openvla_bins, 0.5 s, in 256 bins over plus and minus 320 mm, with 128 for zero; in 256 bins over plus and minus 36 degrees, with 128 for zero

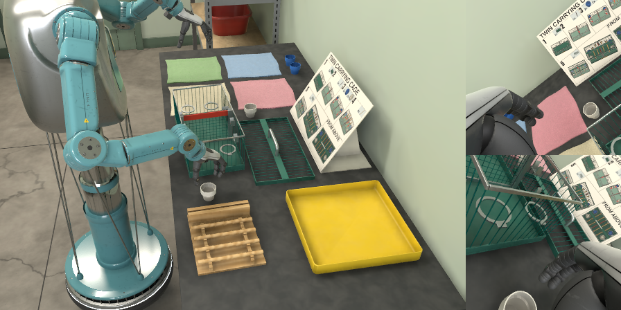R -83 72 1510, -5 83 56, 75 -34 57, 67, tips 15 7 124, 21 88 125, 4 90 125. L -146 -427 1777, 1 80 60, -94 21 -26, 96, tips 15 12 123, 21 -106 124, 4 -106 125. Base. Camera 1855, -1 -80 -60

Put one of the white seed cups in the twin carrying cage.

128 141 138 129 129 127 182 128 129 128 128 128 128 128 127 128 128 128 128 128 128 128 255 128 128 128 128 128 128 128 128 128 128 128 128
